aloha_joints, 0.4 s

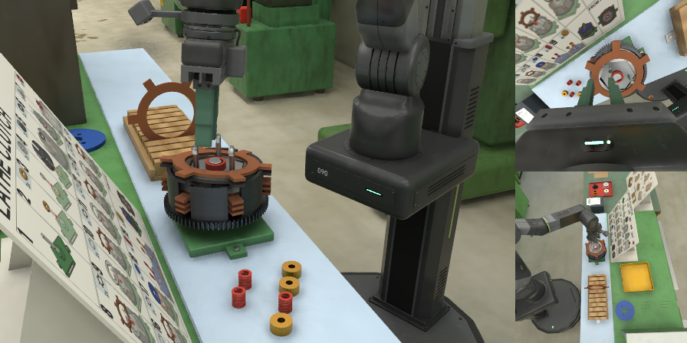R joints -14 30 77 0 65 64, 594 67 159, 13 4 -99, -76 -64 -12, 25. Torso joints 390. Base. Camera 1024 594 429, -64 -64 -43, -71 70 0
[-0.243, 0.532, 1.343, 0.006, 1.131, 1.114, 0.23, 0.390, 0.000, 0.000, 0.000]

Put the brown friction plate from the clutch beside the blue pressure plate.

[-0.272, 0.566, 1.352, 0.012, 1.075, 1.133, 0.23, 0.390, 0.000, 0.000, 0.000]
